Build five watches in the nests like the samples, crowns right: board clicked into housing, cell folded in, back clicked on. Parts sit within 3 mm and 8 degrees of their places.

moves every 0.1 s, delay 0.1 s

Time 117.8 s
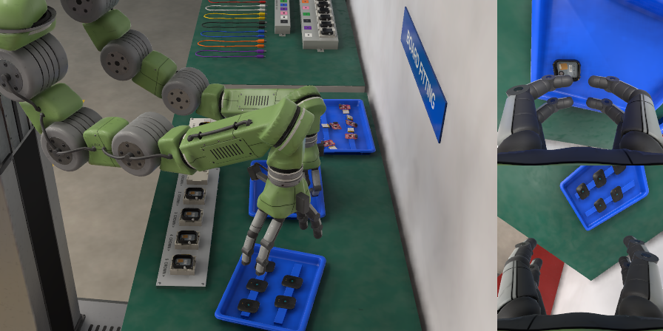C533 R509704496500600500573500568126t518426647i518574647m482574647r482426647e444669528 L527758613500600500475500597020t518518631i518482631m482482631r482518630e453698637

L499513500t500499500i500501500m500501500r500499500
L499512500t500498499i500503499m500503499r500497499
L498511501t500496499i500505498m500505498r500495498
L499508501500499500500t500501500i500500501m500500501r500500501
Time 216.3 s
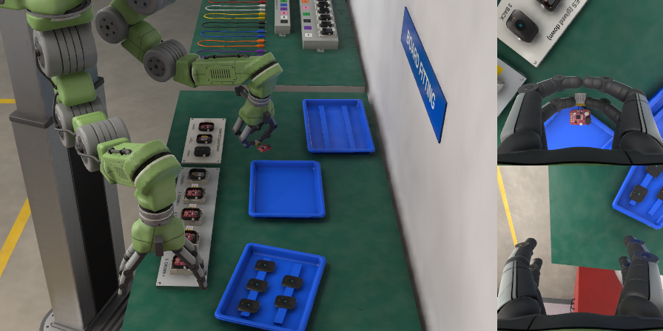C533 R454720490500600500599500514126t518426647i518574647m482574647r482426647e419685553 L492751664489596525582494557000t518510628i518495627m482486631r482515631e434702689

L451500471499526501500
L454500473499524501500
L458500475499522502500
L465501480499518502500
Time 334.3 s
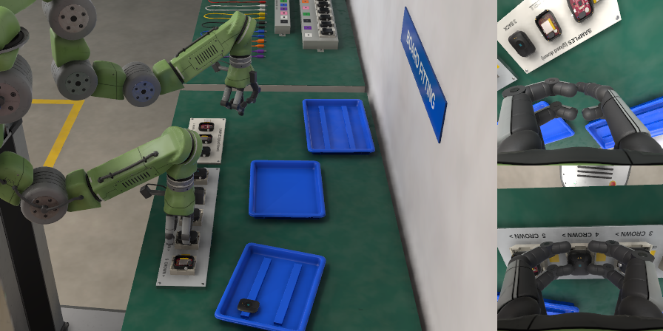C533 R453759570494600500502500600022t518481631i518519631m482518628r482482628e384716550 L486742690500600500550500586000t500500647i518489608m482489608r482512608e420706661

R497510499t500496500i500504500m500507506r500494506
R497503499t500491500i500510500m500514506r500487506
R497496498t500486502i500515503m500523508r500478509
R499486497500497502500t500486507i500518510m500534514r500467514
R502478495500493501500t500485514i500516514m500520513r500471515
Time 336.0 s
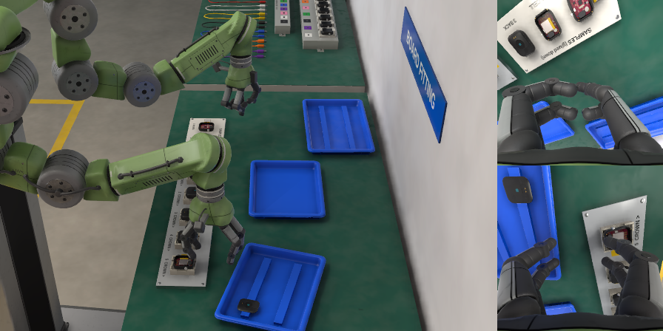C533 R475752546502600496401503516070t518457646i518543645m482543646r482457645e398703548 L487742690500600500550500586000t500500647i518489608m482489608r482512608e420706661

R521500476501459498500
R521500476501459498500
R521500475501459499500e522487489
R520500476501460499500
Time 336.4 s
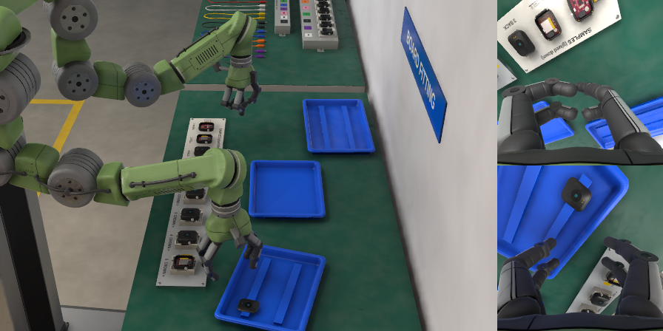C533 R485752535505600500411505455070t518457646i518543645m482543646r482457645e406700544 L487742690500600500550500586000t500500647i518489608m482489608r482512608e420706661

R519499478502463499500
R517500480501466500500
R514499483501472500500
R510499487501478499500
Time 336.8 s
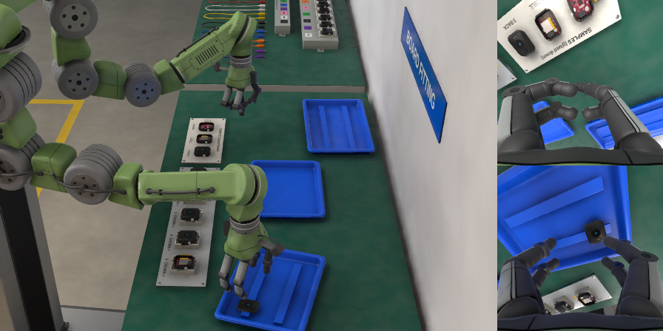C533 R494752526503600505450506414070t518457646i518543645m482543646r482457645e416694539 L487742690500600500550500586000t500500647i518489608m482489608r482512608e420706661

R507499492500485499500
R503499495500492500500
R501499498500497500500
hold
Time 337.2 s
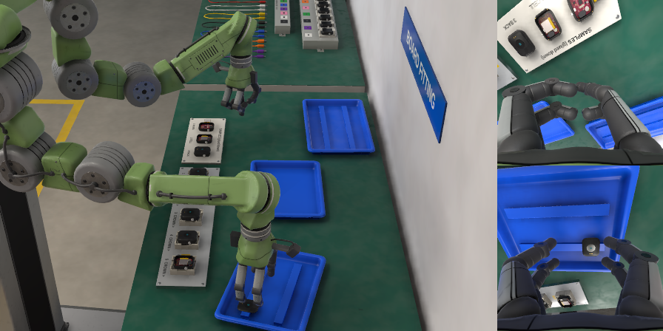C533 R498752522502600507472507404070t518457646i518543645m482543646r482457645e422691536 L487742690500600500550500586000t500500647i518489608m482489608r482512608e420706661

hold
hold
hold
R499505499e501509500
R499512498e501511500
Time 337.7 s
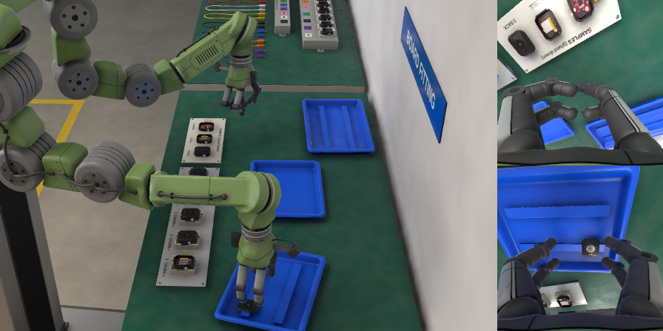C533 R498752522502600507472507404070t518457646i518543645m482543646r482457645e422691536 L487742690500600500550500586000t500500647i518489608m482489608r482512608e420706661

R499514498e501508500
R500513499e501505500
R499512499e501504500
R499508500
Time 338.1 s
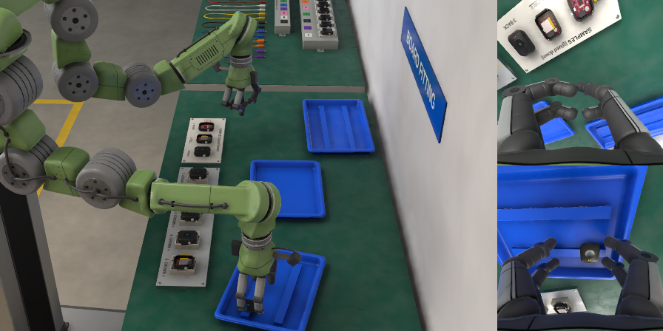C533 R498758521502600507472507404070t518457646i518543645m482543646r482457645e422695536 L487742690500600500550500586000t500500647i518489608m482489608r482512608e420706661

R500503503
R501501507
R501500508
R501500508
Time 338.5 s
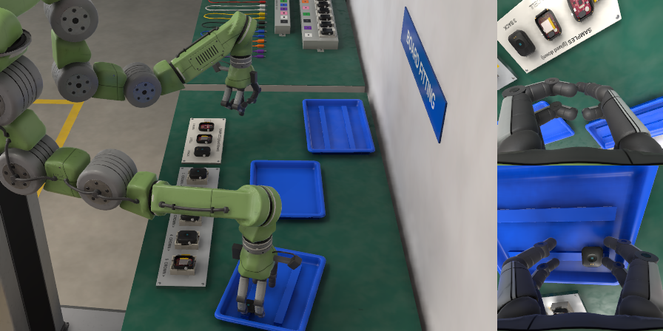C533 R499760522502600507472507404070t518457646i518543645m482544645r482457645e422695536 L487742690500600500550500586000t500500647i518489608m482489608r482512608e420706661

R501500508500500499500m500498500
R501500507
hold
R499499500
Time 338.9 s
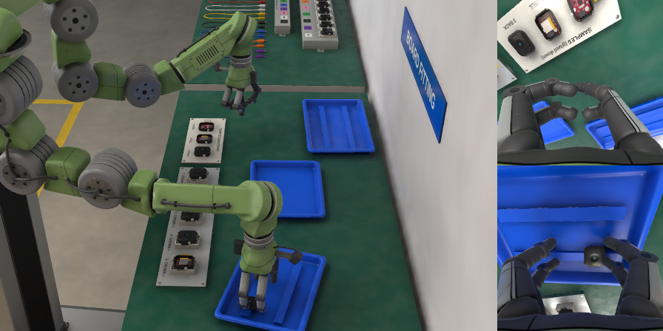C533 R500760526502600506472507404070t518457646i518543645m482544645r482457645e422696538 L487742690500600500550500586000t500500647i518489608m482489608r482512608e420706661

R499495498m500497500
R499491497m500499500
R498490497
R498493497m500501500
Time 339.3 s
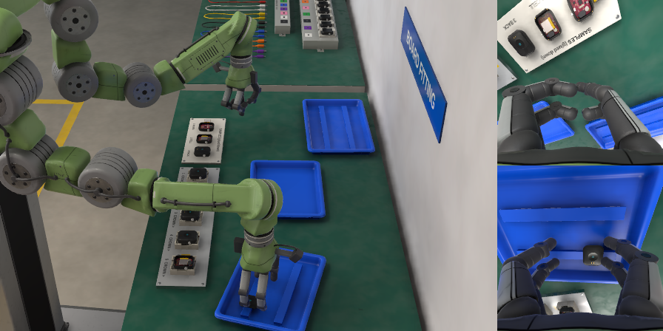C533 R500759525502600507472507404070t518457646i518543645m482542645r482457645e422695538 L487742690500600500550500586000t500500647i518489608m482489608r482512608e420706661

R498496498
hold
hold
hold
R498500495498499501500t500504494i500494493m500495493r500506493
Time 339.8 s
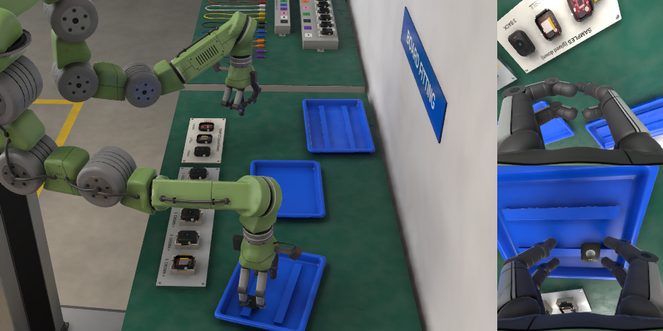C533 R499757525503600507472507404070t518457646i518543645m482543645r482457645e422694537 L487742690500600500550500586000t500500647i518489608m482489608r482512608e420706661

R497501489495498501500t500509489i500489485m500489485r500512485
R497502489495498501500t500511486i500489486m500489486r500512486
R497501492497499501500t500509493i500499500m500499500r500501500
R498500495498499501500t500501501i500498502m500499502r500501502
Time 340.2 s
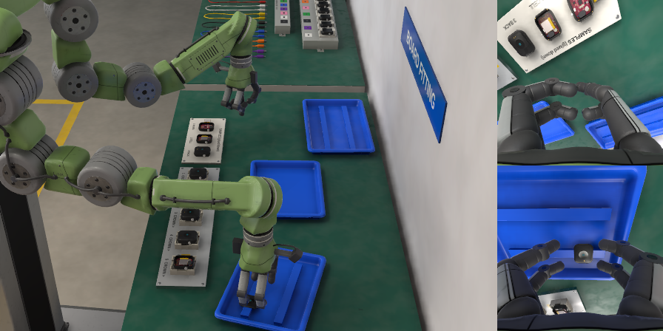C533 R499757521501600502474502403050t518466635i518532633m482532633r482468633e422694537 L487742690500600500550500586000t500500647i518489608m482489608r482512608e420706661

Rt500495504i500497498m500497498r500502498
Rt500497498i500498494m500497494r500502494
Rt500503495i500499496m500499496r500501496
Rt500504495i500500498m500500498r500500498
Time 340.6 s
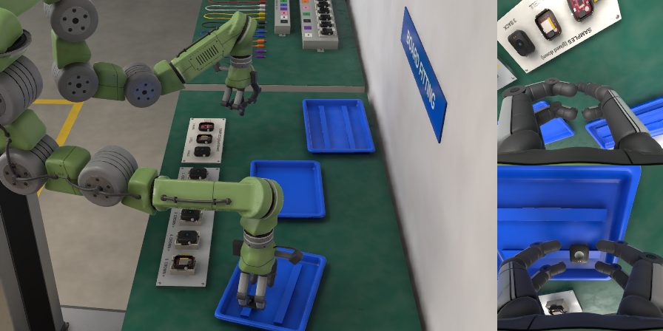C533 R498758520500600500475500403048t518466636i518530632m482530632r482470632e423694537 L487742690500600500550500586000t500500647i518489608m482489608r482512608e420706661

Rt500505497i500496499m500496499r500504499
Rt500502499i500499500m500499500r500501500
Ri500496499m500496499r500504499
R499500500i500501501m500501501r500499501
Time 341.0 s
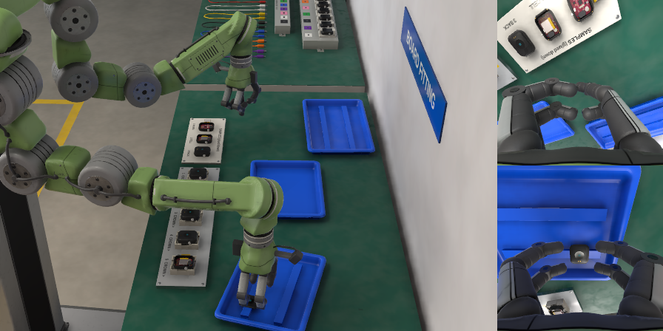C533 R498758520500600500475500403041t518471630i518528630m482528630r482472630e423694537 L487742690500600500550500586000t500500647i518489608m482489608r482512608e420706661

R499505500500502500500
R499511500
R500514500500502500500i500501500m500501500
R500513500
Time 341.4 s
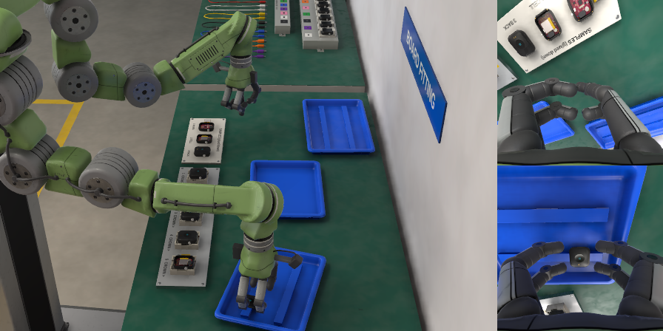C533 R498761520500600500473500404042t518471630i518529631m482529631r482471631e423695537 L487742690500600500550500586000t500500647i518489608m482489608r482512608e420706661

R499511500
R498508500
R499504500
hold
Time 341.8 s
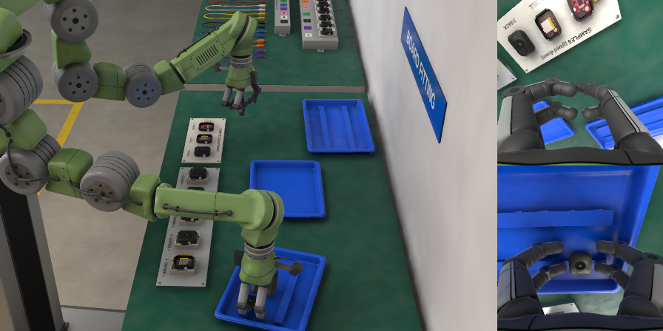C533 R499765520500600500472500404042t518471630i518529631m482529630r482471630e423697537 L487742690500600500550500586000t500500647i518489608m482489608r482512608e420706661

hold
hold
Rt500505500i500495500m500495500r500505500
hold
Rt500505500i500495500
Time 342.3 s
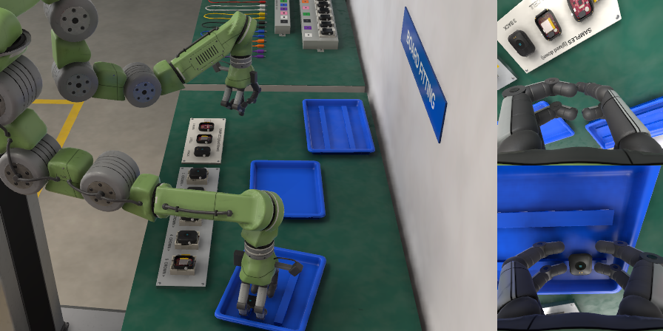C533 R499765520500600500472500404038t518473630i518527631m482528630r482473630e424697537 L487742690500600500550500586000t500500647i518489608m482489608r482512608e420706661

Ri500495500m500495500r500505500
Rm500495500
Rt500502500
Rt500498500m500500501r500500501
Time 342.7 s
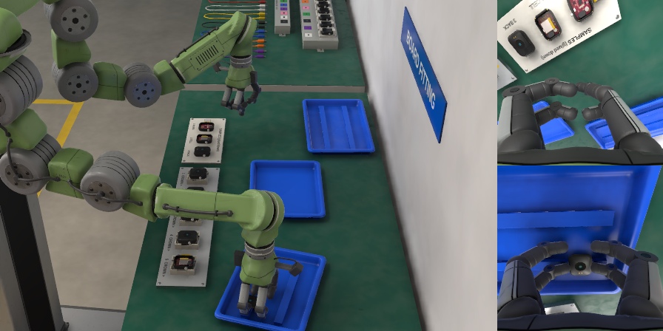C533 R499765520500600500472500404028t518478631i518521631m482523630r482477630e424697537 L487742690500600500550500586000t500500647i518489608m482489608r482512608e420706661

Rt500500499i500497498m500497499r500504499
Rt500502498i500494497m500493497r500507497
Rt500504498i500492497m500492497r500509497
hold
Ri500497499r500509497
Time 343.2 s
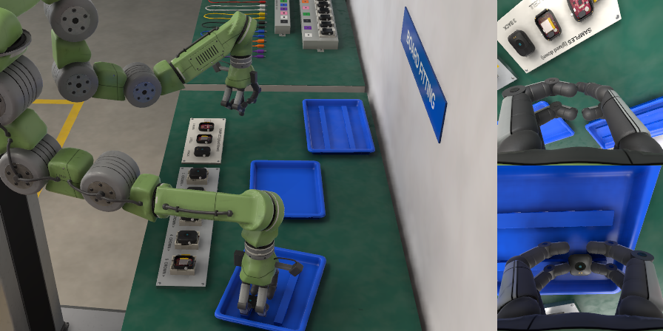C533 R499765520500600500472500404020t518479629i518515628m482523630r482477630e424697537 L487742690500600500550500586000t500500647i518489608m482489608r482512608e420706661

R498497500
R498490500
R498479500t500499502i500507503m500497500r500503500
R497470500
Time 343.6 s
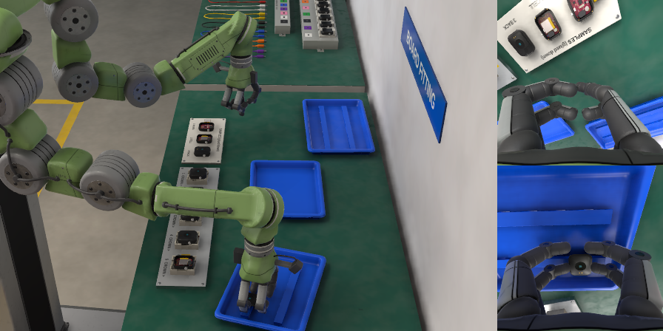C533 R499762520500600500472500404017t518480628i518513627m482523631r482477630e423696537 L487742690500600500550500586000t500500647i518489608m482489608r482512608e420706661

R492470504500499500500m500496500r500503500
R484478510500497500500i500503501r500504499
R473487517500495500500m500496499r500504499
R462494524500494500500m500495498
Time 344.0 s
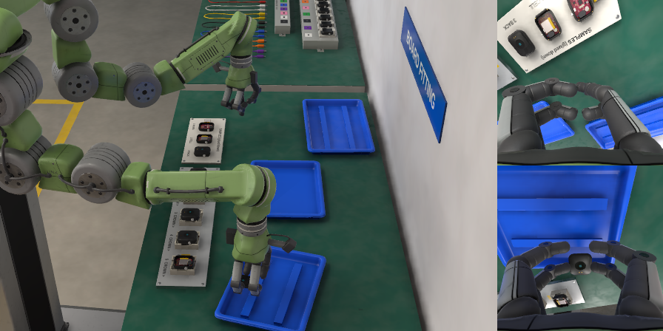C533 R494752523501600500475500403025t518479630i518520630m482523632r482477631e419693539 L487742690500600500550500586000t500500647i518489608m482489608r482512608e420706661

R454497529500492501500r500505498e458514515
R450498531500491501500
R451499532500492501500m500494497r500506498
R454498530501492501500
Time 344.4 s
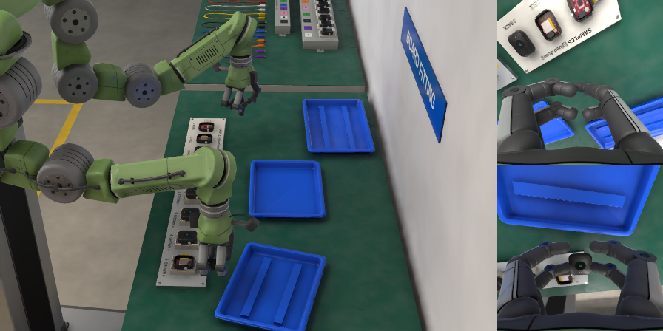C533 R474750536502600499487499401025t518479630i518520630m482523632r482477632e400698545 L487742690500600500550500586000t500500647i518489608m482489608r482512608e420707661

R459499526501493502500
R467500520500494502500m500493497r500507497
R476500515500496501500
R484500510501498501500r500508496
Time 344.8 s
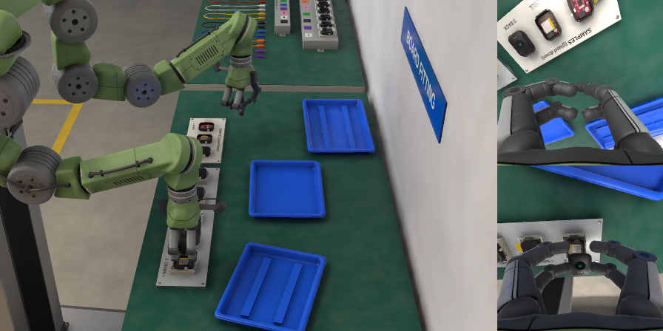C533 R458749546501600499497499400025t518479630i518521630m482523631r482477632e383701548 L487742690500600500550500586000t500500647i518489608m482489608r482512608e420706661

R491500505501499501500
Rm500492496r500509496
hold
Rm500491496r500509496
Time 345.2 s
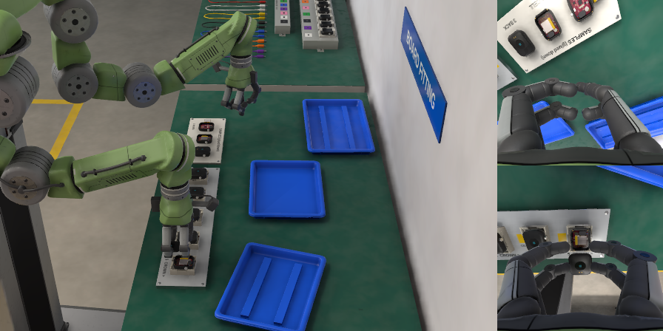C533 R455749548500600500498500400025t518479630i518521630m482523631r482477632e379701548 L487742690500600500550500586000t500500647i518489608m482489608r482512608e420706661

Rr500510495
hold
Rm500490495
Rr500511495
hold
Rm500489494
Rr500512494
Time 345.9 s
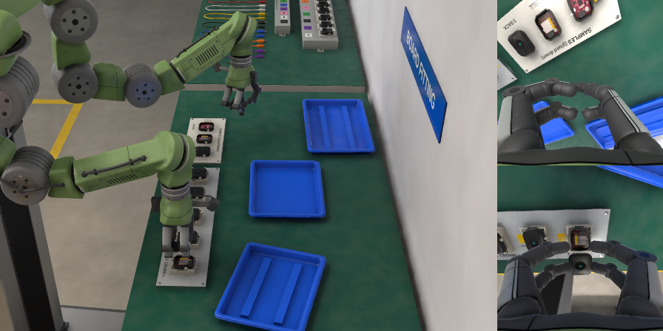C533 R455749548500600500498500400025t518479630i518521630m482523631r482477631e379701548 L487742690500600500550500586000t500500647i518489608m482489608r482512608e420707661

R501502500m500488494
R505506499e507508500
R509510499r500513494
R513513499m500487494
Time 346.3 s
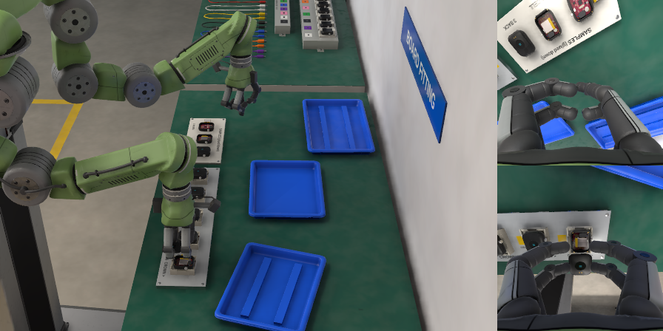C533 R456751548500600500498500400025t518479630i518521630m482523631r482477631e380703548 L487742690500600500550500586000t500500647i518489608m482489608r482512608e420707661

R512513499r500513493
R507512499r500514493
R502510499m500486494
R499508499
